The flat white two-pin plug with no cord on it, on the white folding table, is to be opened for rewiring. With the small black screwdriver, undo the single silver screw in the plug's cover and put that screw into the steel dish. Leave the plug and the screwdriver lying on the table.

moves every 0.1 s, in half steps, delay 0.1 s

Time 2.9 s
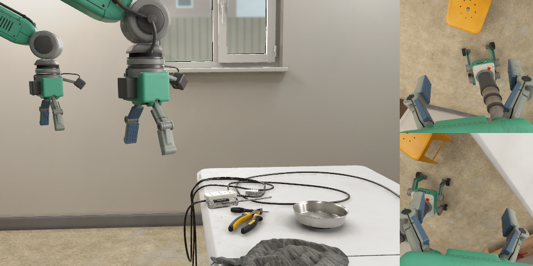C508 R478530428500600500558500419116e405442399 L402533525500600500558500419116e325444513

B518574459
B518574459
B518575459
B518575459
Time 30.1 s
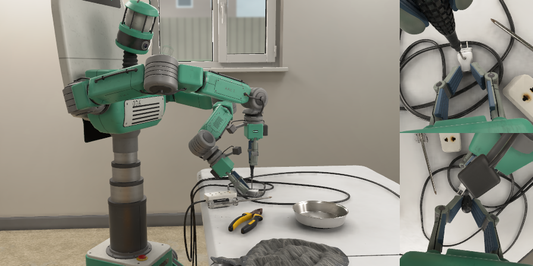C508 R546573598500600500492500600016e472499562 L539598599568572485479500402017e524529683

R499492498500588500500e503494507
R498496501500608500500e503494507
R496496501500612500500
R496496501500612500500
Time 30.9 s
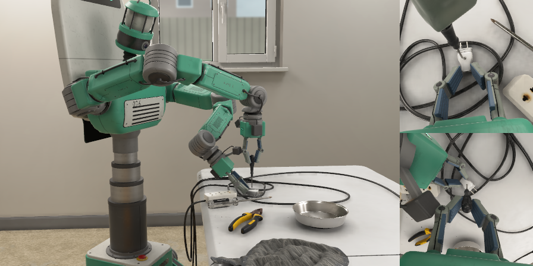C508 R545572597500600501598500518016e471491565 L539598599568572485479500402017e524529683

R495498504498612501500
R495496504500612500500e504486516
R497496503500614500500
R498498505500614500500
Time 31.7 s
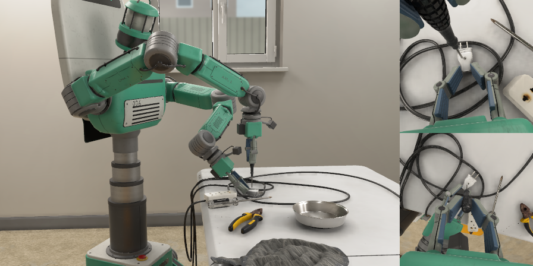C508 R544572598500600500508500400016e471481573 L539598599568572485479500402017e524529683

R500496506500612500500
R501496504498614501500e509490533
R501496504498614501500
R501498504500612500500
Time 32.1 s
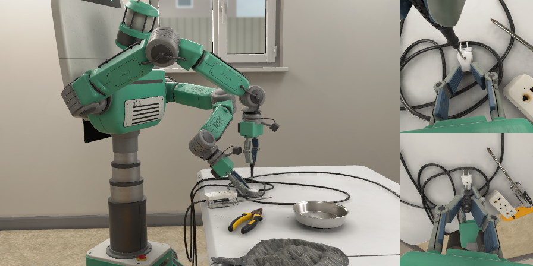C508 R545572599500600500432500427016e472477580 L539598599568572485479500402017e524529683

R501496504499612498500
R501496504500612500500e506494538
R503496501500612500500
R502498499500612500500
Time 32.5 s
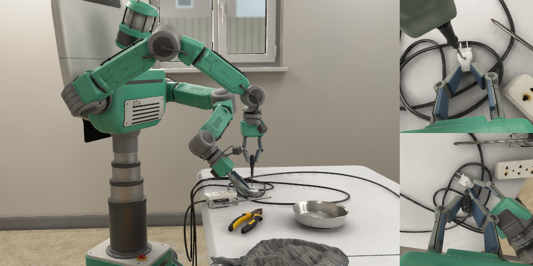C508 R545572599500600500400500501016e473473589 L539598599568572485479500402017e524529683

R503496501500612500500e506500538
R501496502500612500500
R500498500498604501500
R500504500497566499500
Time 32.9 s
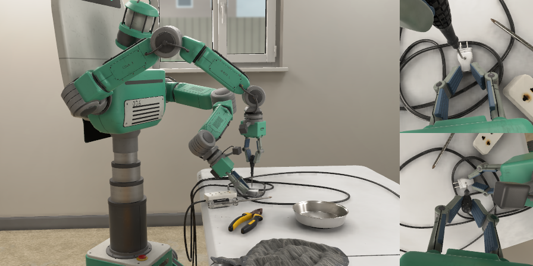C508 R546572598500600500433500575016e474472598 L539598599568572485479500402017e524529683

R498510501499518498500
R496508501500458500500e506514472
R497502503500412500500e504516455
R497498503500390500500
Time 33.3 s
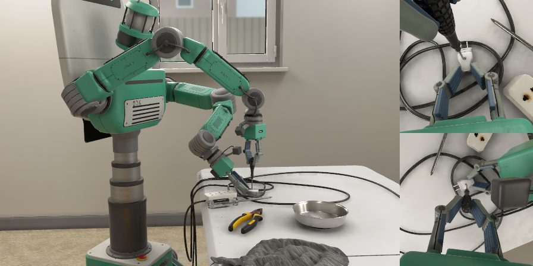C508 R546574598500600500431500573016e474473600 L539598599568572485479500402017e524529683

R495498504500388500500
R493498505501388502500
R495498504501388502500e500522451
R494498502501386502500
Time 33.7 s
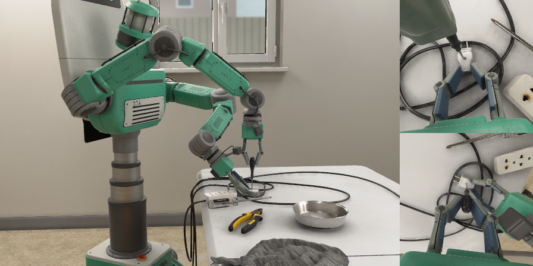C508 R545574599500600499400500498016e474474591 L539598599568572485479500402017e524529683

R496498500500388500500
R496498501500388500500
R494498502501388502500e500528457
R494498502501386502500
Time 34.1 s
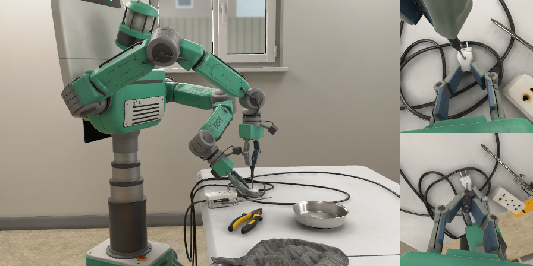C508 R545574599501600500434500425016e473477582 L539598599568572485479500402017e524529683

R497498499500388500500
R497498499500388500500e500532466
R497498499500388500500
R499496498500386500500
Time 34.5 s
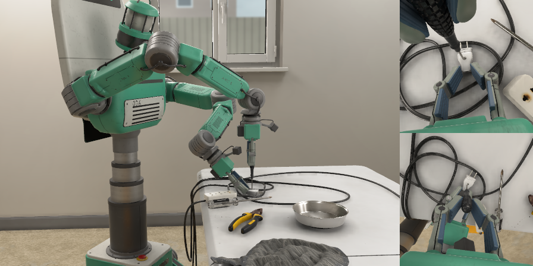C508 R544574598500600500511500401016e472481574 L539598599568572485479500402017e524529683

R500496500501386502500e503534475
R500496500500388500500
R500498500500388500500
R500498500500388500500e504532483
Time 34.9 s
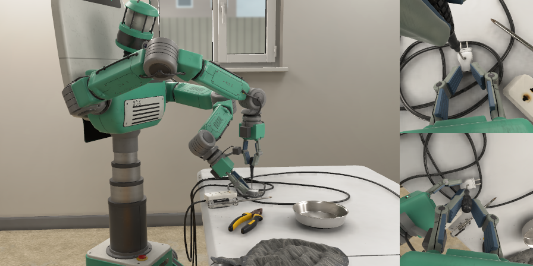C508 R545574597500600500581500442016e471487568 L539598599568572485479500402017e524529683

R503498501500388500500
R503498501500388500500
R503498503500386500500e503530490
R501498504500386500500
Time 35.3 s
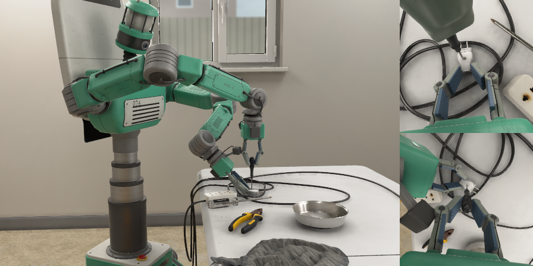C508 R545574597499600500598501521016e472491565 L539598599568572485479500402017e524529683

R501498504500388500500
R501498504500388500500e503528492
R501498504500386500500
R500498504502386499500
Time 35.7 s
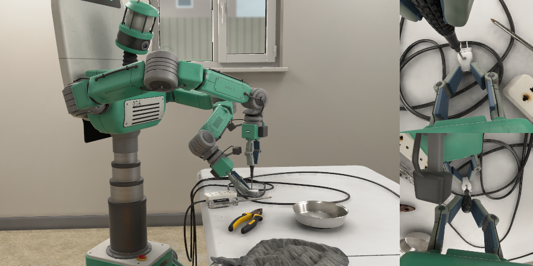C508 R546574597499600500550501586016e472496563 L539598599568572485479500402017e524529683

R500498504500396500500e502522495
R500498504499434498500
R500498504500474500500
hold
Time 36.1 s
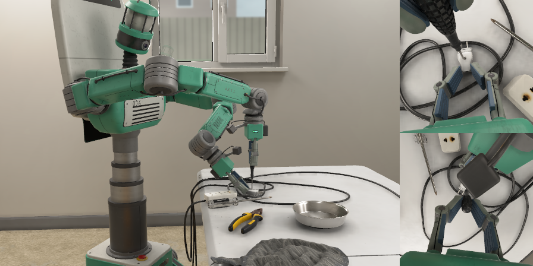C508 R546574598500600500492500600016e472499562 L539598599568572485479500402017e524529683

R499496503500500500500
hold
R498492501
R499488498500508500500
R499488498500546500500
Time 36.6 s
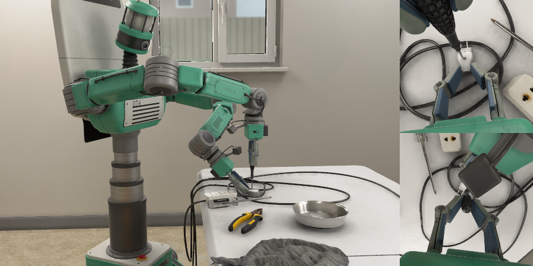C508 R546574598500600500491500600016e472499562 L539598599568572485479500402017e524529683

R499494498500588500500
R497496499500608500500e503492507
R497496499500612500500
R496496500498614501500e501490508
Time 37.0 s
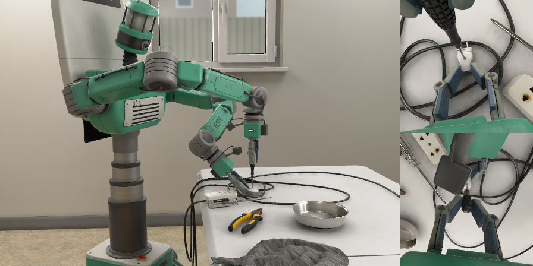C508 R546573597500600500543500590016e472496563 L539598599568572485479500402017e524529683

R496496501498614501500
R494496502500612500500
R494496502500612500500e500484511
R494496502500612500500
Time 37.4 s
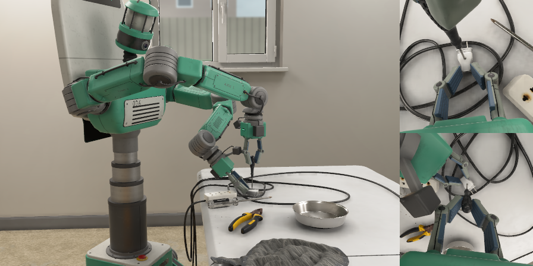C508 R545573597500600500596500528016e471492564 L539598599568572485479500402017e524529683

R495498504500612500500e504486516
R498496505498614501500
R496496506498614501500e504486520
R498496505500612500500
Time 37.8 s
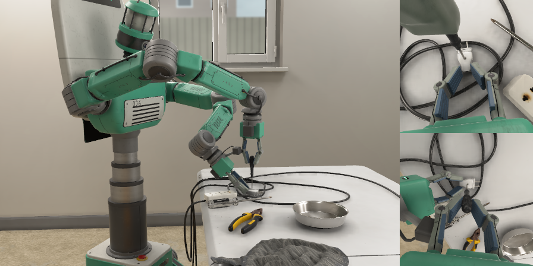C508 R545573597500600500585501448016e471487568 L539598599568572485479500402017e524529683

R498498505500612500500
R498496505500614500500
R498496507500614500500e506484526
R500496504500612500500
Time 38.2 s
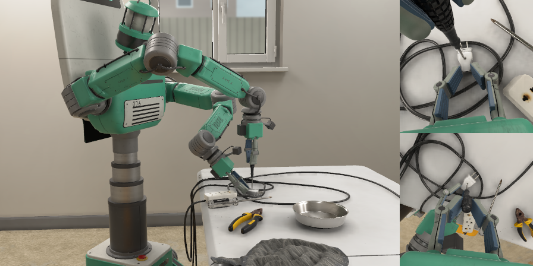C508 R544573598500600501519501402016e471482573 L539598599568572485479500402017e524529683

R501496504498612501500
R502496506498612501500e507488534
R502496506500612500500
R501496504500612500500
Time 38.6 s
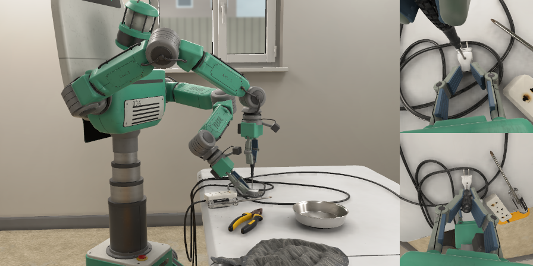C508 R545573598500600500440500420016e472478579 L539598599568572485479500402017e524529683

R501496502500614500500
R503496503499614498500e506494538
R503498501500612500500
R502496499498612501500
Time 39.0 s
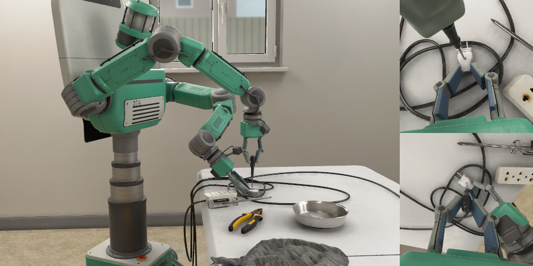C508 R546573599500600500400500491016e473474588 L539598599568572485479500402017e524529683

R502496499498612501500e509500539
R501496502500612500500
R500498500499604498500
R500496500499566498500
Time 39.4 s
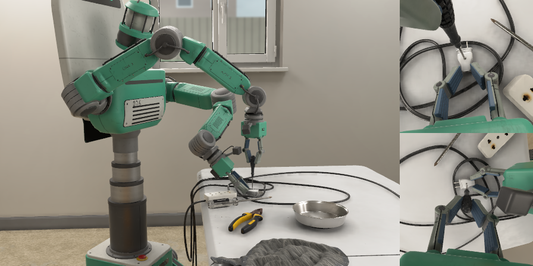C508 R546573598500600500426500568016e474473596 L539598599568572485479500402017e524529683

R498496501500524500500
hold
hold
R496506501
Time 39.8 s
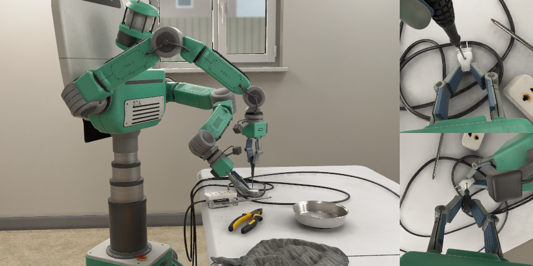C508 R546573598500600500449500586016e474472600 L539598599568572485479500402017e524529683

R496514501500492500500
R497512503500454500500
R497502503500412500500e504516462
R495502504500390500500
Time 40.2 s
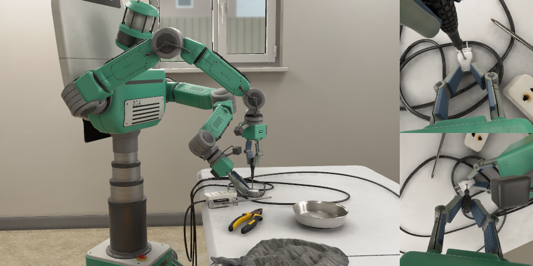C508 R546574598500600500438500579016e475473599 L539598599568572485479500402017e524529683

R494502502500386500500
R494502502500386500500e503522452
R494502502501386502500
R494502502501384502500
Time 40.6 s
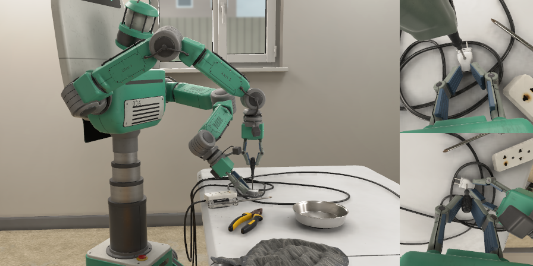C508 R546574598501600500400501510016e474474590 L539598599568572485479500402017e524529683

R494502502500384500500e502528454
R494502500500384500500
R496502500500384500500
R496502500500384500500
